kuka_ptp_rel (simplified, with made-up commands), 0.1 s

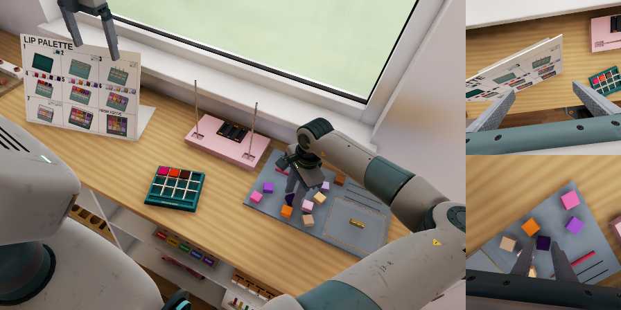R joints 90 40 -100 102 -92 80 -75, 605 -213 42, 0 0 -100, 68 73 0, 35. L joints 116 57 -97 85 -77 106 -151, 605 458 317, 0 0 -100, 0 -100 0, 128. Torso joints 651. Base. Camera 42 -243 813, 60 26 -76, 45 -89 6

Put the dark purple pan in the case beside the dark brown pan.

R: PTP_REL {A1 -0.15, A2 -0.01, A3 -0.03, A4 -0.05, A5 -0.13, A6 -0.10, A7 -0.02}
